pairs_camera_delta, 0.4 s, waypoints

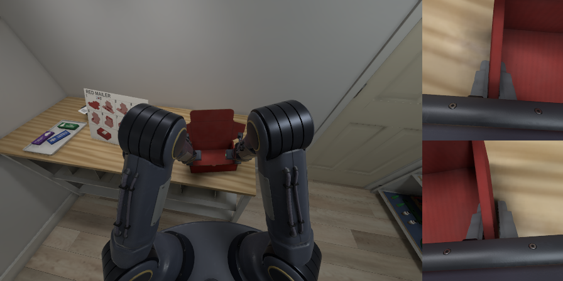R 126 90 786, -2 21 98, 100 1 2, 14. L -106 95 778, -3 21 98, 100 -4 3, 9. Base. Head 0 49. Camera 669, 0 -66 -75

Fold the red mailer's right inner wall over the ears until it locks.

R: position x=+3 y=-2 z=-2 rotation rx=+0.3 ry=-0.2 rz=-2.4 grip=-1 | L: position x=+3 y=+2 z=+0 rotation rx=+0.4 ry=+0.2 rz=+0.3 grip=-5 | base forward=+0 left=+0 turn_left=+0.0
